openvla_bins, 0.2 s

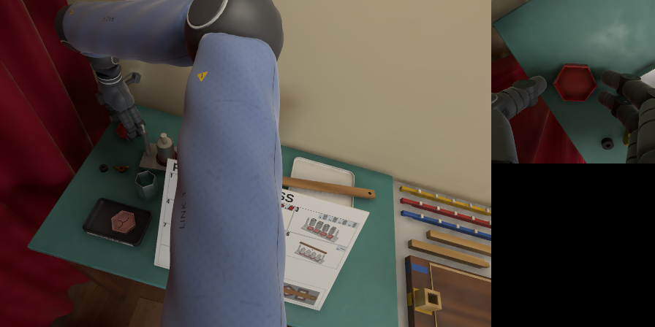R -372 -121 930, -13 54 83, 72 63 -29, 70, tips 0 -47 177, 15 46 178, -15 46 178. Base. Camera 1608, 13 -54 -83

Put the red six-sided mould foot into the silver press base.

128 130 132 128 128 128 118 128 128 128 128 128 128 128 128 128 128 128 128
